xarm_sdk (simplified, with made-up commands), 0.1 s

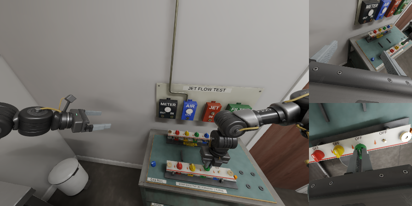R 368 -325 157, 0 1 -100, -27 -96 -1, 9. L 535 180 387, 48 -73 -49, -83 -56 1, 110. Base. Camera 138 -13 719, 83 -11 -55, -14 -99 0
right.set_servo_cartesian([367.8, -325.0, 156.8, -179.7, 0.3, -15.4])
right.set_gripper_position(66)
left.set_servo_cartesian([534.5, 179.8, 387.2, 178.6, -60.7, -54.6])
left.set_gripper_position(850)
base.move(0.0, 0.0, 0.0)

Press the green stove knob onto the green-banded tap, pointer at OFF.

right.set_servo_cartesian([367.6, -325.7, 148.0, -179.8, 0.2, -15.3])
right.set_gripper_position(0)
left.set_servo_cartesian([535.1, 180.7, 386.7, 178.5, -60.8, -54.6])
